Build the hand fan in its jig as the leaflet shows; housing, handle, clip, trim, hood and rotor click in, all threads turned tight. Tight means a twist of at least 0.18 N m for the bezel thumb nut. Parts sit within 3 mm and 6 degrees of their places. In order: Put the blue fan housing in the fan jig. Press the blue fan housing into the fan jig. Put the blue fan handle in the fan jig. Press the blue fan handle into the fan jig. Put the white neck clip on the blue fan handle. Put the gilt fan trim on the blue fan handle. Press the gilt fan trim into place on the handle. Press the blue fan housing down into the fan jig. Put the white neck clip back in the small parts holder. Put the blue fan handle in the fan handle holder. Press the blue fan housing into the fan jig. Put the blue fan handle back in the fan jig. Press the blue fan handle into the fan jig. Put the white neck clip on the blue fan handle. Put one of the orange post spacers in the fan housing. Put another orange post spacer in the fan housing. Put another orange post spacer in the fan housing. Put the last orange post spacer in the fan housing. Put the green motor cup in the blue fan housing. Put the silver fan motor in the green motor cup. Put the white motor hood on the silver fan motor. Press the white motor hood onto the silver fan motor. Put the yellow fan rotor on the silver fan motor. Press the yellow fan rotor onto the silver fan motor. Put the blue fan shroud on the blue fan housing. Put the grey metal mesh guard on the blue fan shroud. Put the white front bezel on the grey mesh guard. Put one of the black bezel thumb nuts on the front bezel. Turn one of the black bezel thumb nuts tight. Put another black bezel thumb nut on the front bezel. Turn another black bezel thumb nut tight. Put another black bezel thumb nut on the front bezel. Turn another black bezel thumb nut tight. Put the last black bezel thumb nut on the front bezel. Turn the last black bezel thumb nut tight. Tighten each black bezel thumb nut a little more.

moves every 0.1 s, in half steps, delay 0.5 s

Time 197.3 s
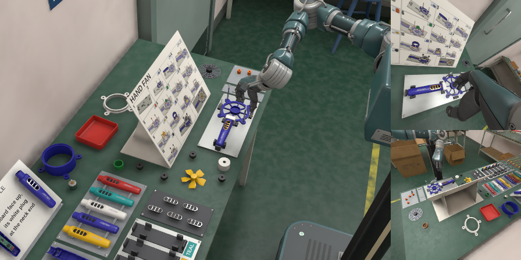C546 R558761536503600498453503588050t515515624i524579625m506579626r490540566l479539560e607699585

R497534538502536501500e498496499
R496536542502538501500e500502500
R496536542502538501500e503516499
R496538542502538501500e506524500
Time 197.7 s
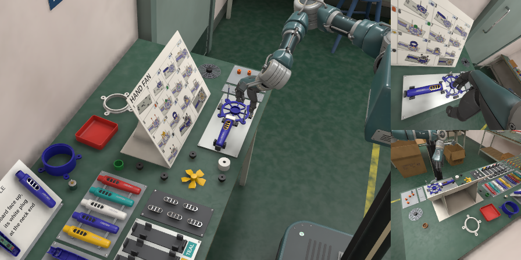C546 R558763537503600498457503590050t515515624i524579625m506579626r490540566l479539560e608700585

R497538542502538501500e503524497
R496538542502538501500
R496538540502538501500
R496536540502538501500
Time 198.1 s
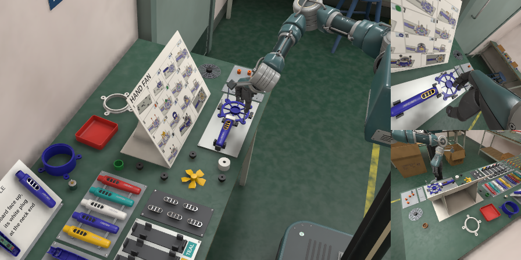C546 R557770545502600498481502598050t515515624i524579625m506579626r490540566l479539560e607700585

R498538540502538501500
R496538542502538501500
R494534539501536503500
R498528532501530503500
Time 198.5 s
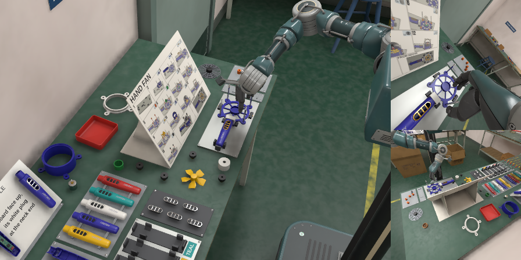C546 R556778554502600499509501600050t515515624i524579625m506579626r490540566l479539560e608705584

R499522523502522501500
R498514514502514501500
R499508508500508500500e496496498
R501502503500504500500e498496499
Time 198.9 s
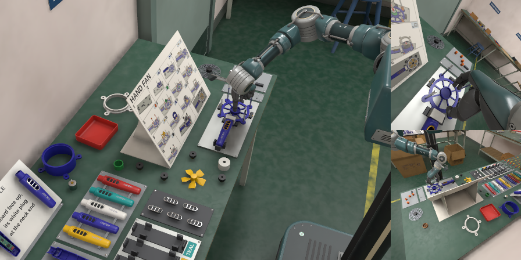C546 R555786563501600499536500593050t515515624i524579625m506579626r490540566l479539560e609711583

hold
hold
hold
hold
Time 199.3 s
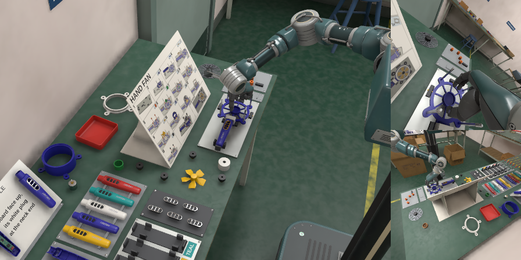C546 R554791568500600500549500587050t515515624i524579625m506579626r490540566l479539560e609714582

hold
hold
R501498498
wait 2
R499510497
R499522497
R500528496
R500526496
R502520496
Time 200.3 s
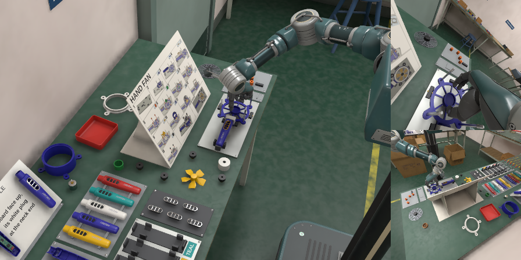C546 R554791569501600500550500587050t515515624i524579625m506579626r490540566l479539560e609713582

R501512498
R503506499
hold
hold
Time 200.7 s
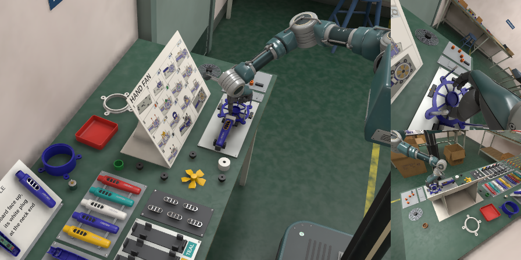C546 R554795569501600500550500587050t515515624i524579625m506579626r490540566l479539560e608715581

hold
Rt500504500i500497500m500497500
Rt500506500i500495500m500495500
Ri500495500m500495500
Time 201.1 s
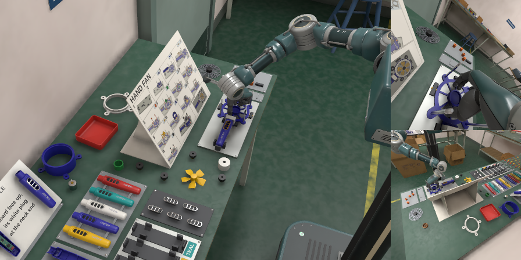C546 R554798568501600500550500587050t515515624i524579625m506579625r490540566l479539560e608717580

Rt500504500i500495500m500495500
Rt500499500i500495500m500495500
Ri500495500m500494500
Ri500495500m500494500
Ri500495500m500494499
Ri500495500m500499499
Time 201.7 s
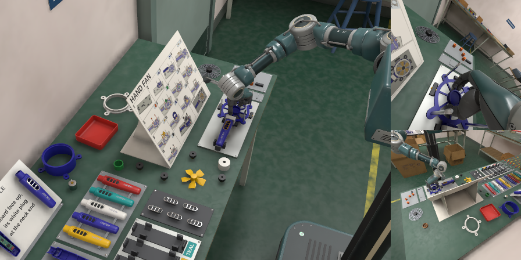C546 R554798569501600500550500587041t515519624i524575625m506576626r490540566l479539560e608717580

Rt500503500i500499500m500497499
Rt500507499i499498499m500496499r500500498l500500498
Rt500510499i499497499m500494499r500500497
R500498496i499496499r500500497l501500497
